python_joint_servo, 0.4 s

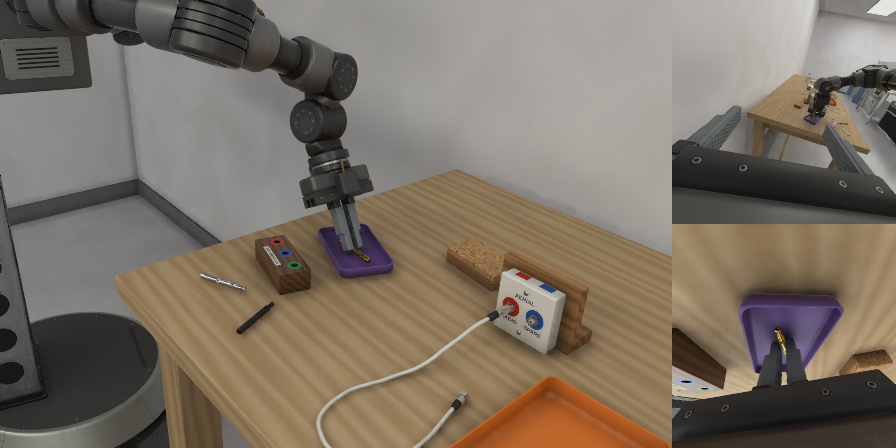R joints 93 67 -117 94 -77 -29 -157, 459 -642 20, 6 -51 -86, 99 12 0, 8. L joints 52 38 -41 144 -41 -28 -92, 447 23 318, 42 -90 -7, -91 -42 -3, 110. Torso joints 691. Camera -9 -1475 529, 42 79 -45, 89 -45 3
right.servo_j([1.629, 1.167, -2.043, 1.635, -1.337, -0.510, -2.747])
right.gripper.move(0.008)
left.servo_j([0.899, 0.659, -0.713, 2.506, -0.708, -0.487, -1.597])
left.gripper.move(0.110)
torso.move(0.691)

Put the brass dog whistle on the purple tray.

right.servo_j([1.627, 1.166, -2.042, 1.636, -1.337, -0.510, -2.746])
right.gripper.move(0.026)
